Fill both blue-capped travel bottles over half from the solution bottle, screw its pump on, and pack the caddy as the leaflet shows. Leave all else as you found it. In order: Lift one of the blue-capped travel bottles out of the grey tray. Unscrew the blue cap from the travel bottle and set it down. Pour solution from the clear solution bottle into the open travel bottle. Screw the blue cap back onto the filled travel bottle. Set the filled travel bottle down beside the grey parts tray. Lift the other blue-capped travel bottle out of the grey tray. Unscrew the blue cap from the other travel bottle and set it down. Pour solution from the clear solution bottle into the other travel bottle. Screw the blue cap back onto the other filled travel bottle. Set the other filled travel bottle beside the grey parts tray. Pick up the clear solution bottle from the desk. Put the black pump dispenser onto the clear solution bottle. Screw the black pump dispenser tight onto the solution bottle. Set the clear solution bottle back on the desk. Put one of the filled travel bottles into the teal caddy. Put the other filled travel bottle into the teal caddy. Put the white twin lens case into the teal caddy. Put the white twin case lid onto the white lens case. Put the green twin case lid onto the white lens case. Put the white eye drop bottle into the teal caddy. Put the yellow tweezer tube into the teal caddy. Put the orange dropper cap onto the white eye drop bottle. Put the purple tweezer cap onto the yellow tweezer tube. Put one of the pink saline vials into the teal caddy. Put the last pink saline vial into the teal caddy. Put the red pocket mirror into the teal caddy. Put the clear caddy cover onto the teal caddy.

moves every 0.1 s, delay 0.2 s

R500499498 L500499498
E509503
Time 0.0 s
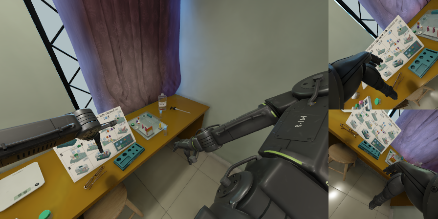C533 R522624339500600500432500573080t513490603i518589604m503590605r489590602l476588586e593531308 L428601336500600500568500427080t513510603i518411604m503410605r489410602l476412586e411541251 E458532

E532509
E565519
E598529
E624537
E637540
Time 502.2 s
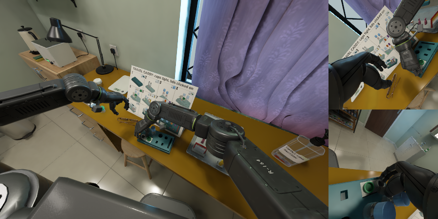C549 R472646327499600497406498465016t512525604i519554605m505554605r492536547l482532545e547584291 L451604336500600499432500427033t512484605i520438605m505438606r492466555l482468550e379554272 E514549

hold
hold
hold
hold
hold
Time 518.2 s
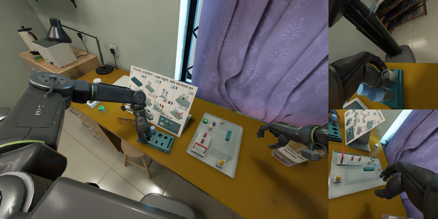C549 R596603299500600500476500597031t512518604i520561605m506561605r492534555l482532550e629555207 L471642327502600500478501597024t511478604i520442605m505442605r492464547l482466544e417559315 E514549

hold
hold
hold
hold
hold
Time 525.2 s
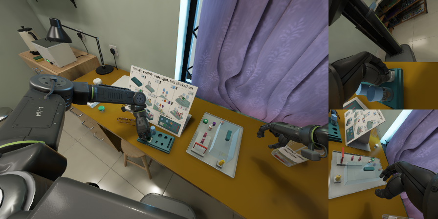C549 R596603299500600500476500597031t512518604i520561605m506561605r492534555l482532550e629555207 L471643327503600501477500597007t512470605i519450605m505451605r492467556l482467550e416560315 E514549

hold
hold
hold
hold
hold
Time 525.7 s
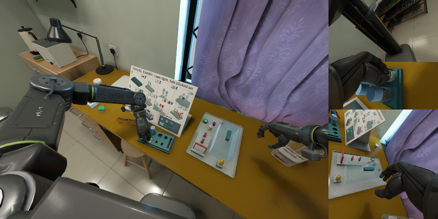C549 R596603299500600500476500597031t512518604i520561605m506561605r492534555l482532550e629555207 L471643327503600501477500597006t513470604i520451605m505451605r492467556l482467550e416560315 E514549

hold
hold
hold
hold
hold
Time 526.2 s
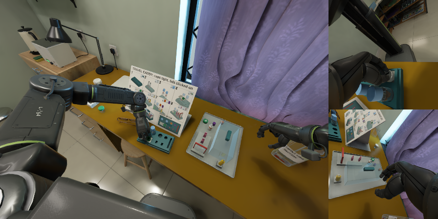C549 R596603299500600500476500597031t512518604i520561605m506561605r492534555l482532550e629555207 L471643327503600501477500597006t513470604i520451605m505451605r492467556l482467550e416560315 E514549

hold
hold
hold
hold
hold
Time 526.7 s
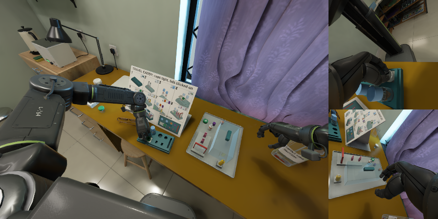C549 R596603299500600500476500597031t512518604i520561605m506561605r492534555l482532550e629555207 L471643327503600501477500597006t513470604i520451605m505451605r492467556l482467550e416560315 E514549

hold
Lt501501500
hold
hold
hold
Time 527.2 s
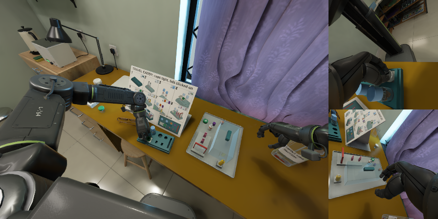C549 R596603299500600500476500597031t512518604i520561605m506561605r492534555l482532550e629555207 L471643327503600501477500597007t513470604i520451605m505451605r492467556l482467550e416560315 E514549

hold
Li499499500
hold
hold
hold
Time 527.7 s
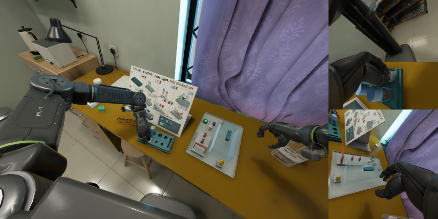C549 R596603299500600500476500597031t512518604i520561605m506561605r492534555l482532550e629555207 L471643327503600501477500597007t513471604i520451605m505451605r492467556l482467550e416560315 E514549

hold
hold
hold
Li501499501
Lt501500501
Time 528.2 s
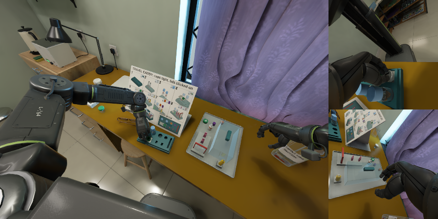C549 R596603299500600500476500597031t512518604i520561605m506561605r492534555l482532550e629555207 L471643327503600501477500597007t513471604i519451605m505451605r492467556l482467550e416560315 E514549

hold
hold
hold
hold
Lt500501500
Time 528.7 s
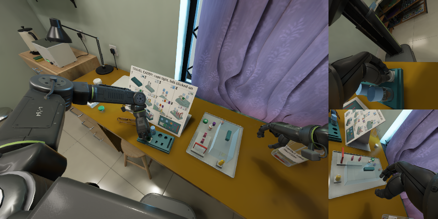C549 R596603299500600500476500597031t512518604i520561605m506561605r492534555l482532550e629555207 L471643327503600501477500597007t513470605i520451606m505451605r492467556l482467550e416560315 E514549

L499493498t500505499i500495499m500496500
L499479498t500513499i501488499m500490500
R500499499 L501460498500498500500t500516499i500484499m500485500
R500499499501499500500e500500502 L504445497500494500500t500512500i500488500m500488500e486473493
L518449490500485500500e489476494
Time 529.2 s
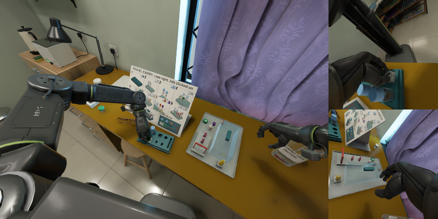C549 R596603299500600499476501597031t512518604i520561605m506561605r492534555l482532550e629555207 L471641327503600501477500597016t513475604i520446605m505447605r492467556l482467550e415559314 E514549

L540466480500474500500e499482499
L558485471499465500500e508491504
L567495466499461500500e515494508
L570498468499459499500e525492512
L572498474499457499500e535484515
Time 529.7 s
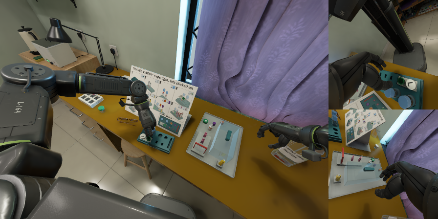C549 R596603300500600500475500597031t512518604i520561605m506561605r492534555l482532550e629555207 L483623322502600502452499588040t513487604i520434605m505435605r492467556l482467550e413550313 E514549

L571499489499456498500e549477517
L568499510499456498500e559472515
L564499530499457498500e563473511
L561499543500458498500e564478506
L560499548500459498500e563484502
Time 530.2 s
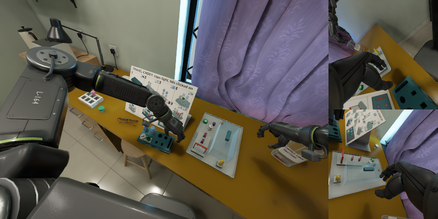C549 R596604300500600500475500597031t512518604i520561605m506561605r492534555l482532550e629555207 L513624315499600502409498541040t513487604i520434605m505435605r492467556l482467550e430543320 E514549

L559498550501459498500e560497501
L560498550501460498500e552514501
L560498551501459498500e547535502
L559499553502458498500e547546499
L558501554502458498500e558546492
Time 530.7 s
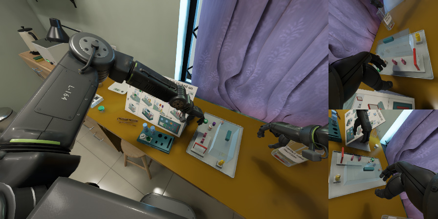C549 R596603299500600500475500597031t512518604i520561605m506561605r492534555l482532550e628555207 L540623335498600500402498480040t513487604i520434605m505435605r492467556l482467550e456538321 E514549

L550514545502462498500e560550485
L536534531501469499500e550557479
L520548517501478499500e535560478
L507548507502487499500e521553481
L500537502e510538486
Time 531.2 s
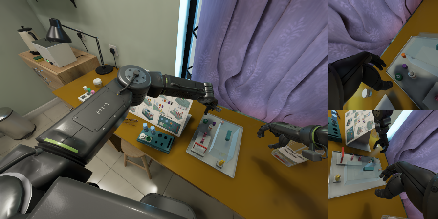C549 R596603299500600500475500597031t512518604i520561605m506561605r492534555l482532550e628555207 L563627356499600499429499430040t513487604i520434605m505435605r492466556l482467550e478559318 E514549

Le506521493
L499508499
hold
hold
hold
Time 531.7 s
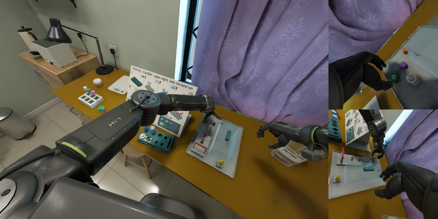C549 R596603299500600500475500597031t512518604i520561605m506561605r492534555l482532550e628555207 L565642358500600500437500422040t513487604i520434605m505435605r492466556l482467550e484574313 E514549

hold
hold
L498498499
hold
hold
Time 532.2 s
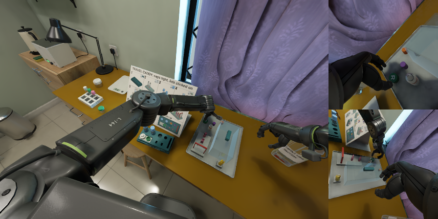C549 R596603299500600500475500597031t512518604i520561605m506561605r492534555l482532550e628555207 L565642358500600500437500422040t513487604i520434605m505435605r492467556l482467550e484574313 E514549

L498499499
hold
hold
hold
hold
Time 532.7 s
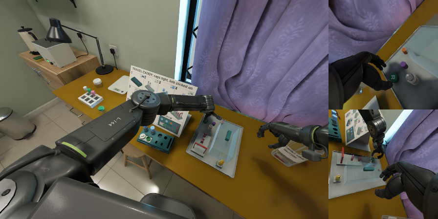C549 R596603299500600500475500597031t512518604i520561605m506561605r492534555l482532550e628555207 L565642358500600500437500422040t513487604i520434605m505435605r492467556l482467550e483574313 E514549

hold
hold
L498510499500499500500
L498520499499499500500e507520489
L498526499e509526486
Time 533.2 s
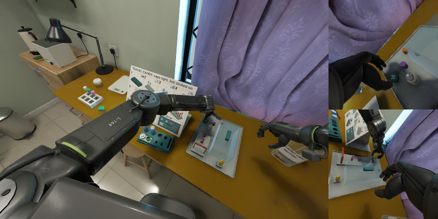C549 R596603299500600500475500597031t512518604i520561605m506561605r492534555l482532550e628555207 L565642358500600500437500422040t513487604i520434605m505435605r492467556l482467550e483574313 E514549

L498524499e509524486
L498517499e507516489
hold
hold
hold
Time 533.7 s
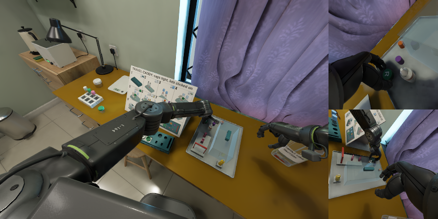C549 R596604299500600500475500597031t512518604i520561605m506561605r492534555l482532550e628555207 L565651358500600499438499422040t513487604i520434605m505435605r492467556l482467550e486582308 E514549

hold
Lt500497500i500502500m500502500
Lt500492500i500508500m500507500
Lt500488500i500512500m500511500
Lt500489500i500512500m500511500
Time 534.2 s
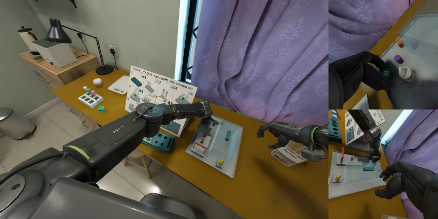C549 R596604299500600500475500597031t512518604i520561605m506561605r492534555l482532550e628555207 L565652358500600499438500422039t513487604i520434605m505435605r492467556l482467550e486583308 E514549

Lt500496500i500504500m500503500
Lt501492498i499502499m500501499r500500499l500500499
Lt502484495i498505498m500504497r500500497l501500498
Lt502481494i498507498m500506497
Lt501484495i498509498m500507497r500500497l501500498
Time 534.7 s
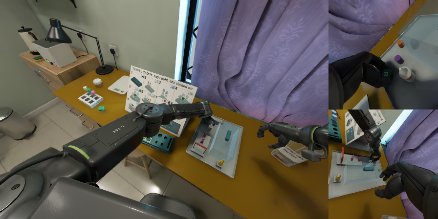C549 R596604300500600500475500597031t512518604i520561605m506561605r492534555l482532550e628555207 L565652358500600499438500422024t513480605i521442606m505443606r492466555l482467550e486583308 E514549

Lt501482494i498513497m500510497l500500498
Lr500500498l500500498
Lr500500498l500500498
hold
Lt501481494i499511497r500500498l500499498
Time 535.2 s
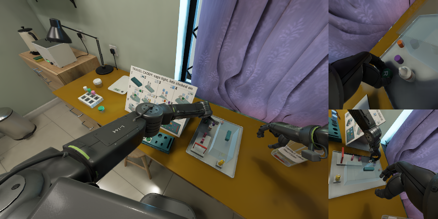C549 R596604299500600500475500597031t512518604i520561605m506561605r492534555l482532550e628555207 L565652358500600499438500422023t513478604i520442606m505443605r492467551l482467546e486583308 E514549

hold
hold
Lr500499499l500499499
hold
hold
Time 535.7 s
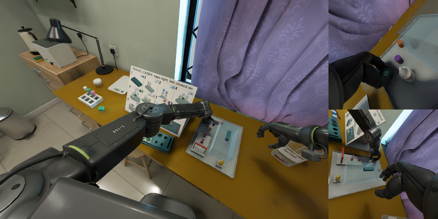C549 R596604299500600500475500597031t512518604i520561605m506561605r492534555l482532550e628555207 L565652358500600499438500422022t513478604i521442606m505444605r492467549l482466544e486583308 E514549

hold
Lt502481494r499499499l500500499
hold
hold
hold
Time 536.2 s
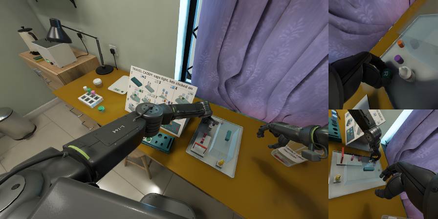C549 R596604299500600500475500597031t512518604i520561605m506561605r492534555l482532550e628555207 L565652358500600499438500422022t513478604i521442606m505444605r492466548l482465543e486583308 E514549

L499485499500501500500e495498504
R498499499499501500500 L499468499500502500500e488492510
L498448499500505500500e481481517
L495437496500510500500e476474521
L485438486500520500500e462472525
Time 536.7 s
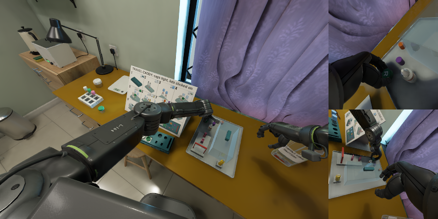C549 R596604299500600500475500597031t512518604i520561605m506561605r492534555l482532550e628555207 L565647358500600499437500422022t513478604i521442606m505444605r491465547l482465543e484582310 E514549

L473448473500530500500
L460467462499539500500
L452484454499543500500
L449495450499544500500
L448499449499544501500
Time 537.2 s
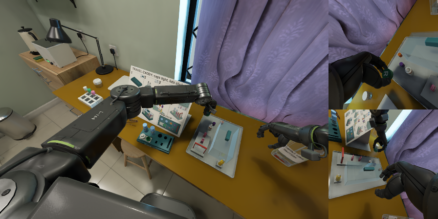C549 R596604299500600499476501597031t512518604i520561605m506561605r492534555l482532550e628555207 L558624350500600501415500447022t513478604i521442606m505443605r491465547l482465543e465572320 E514549

L448500449498545501500
L448500449498545501500
L448500449498545501500
L447500449498545501500e466501493
L447499454498545501500t503481494r500499499
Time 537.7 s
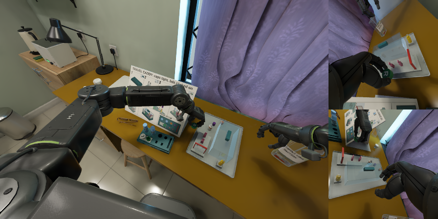C549 R596604299500600499476501597031t512518604i520561605m506561605r492534555l482532550e628555207 L536623329499600501401499511022t513478604i521442606m505443605r491465547l482465543e440573320 E514549

L446499462498545501500e472497493
L443500480498545501500e476494494
L440500498498545501500e482482498
L438500515498545501500e486470501
L437499525498544501500e491462503
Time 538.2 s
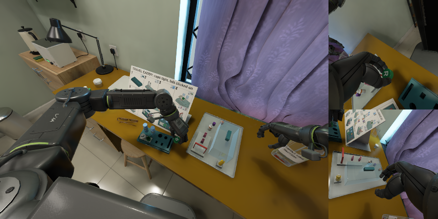C549 R596603299500600499476501597031t512518604i520561605m506561605r492534555l482532550e629555207 L512623311499600502429498571022t514478604i521442606m505444605r491464547l482465543e426572317 E514549

Re500500502 L438499529499543501500e500450505
Re500500500 L442501527499540501500e509441506
L457508520499530501500e515453506
R500499499 L473515513500519501500e516473505
L487514506500510502500e513491504
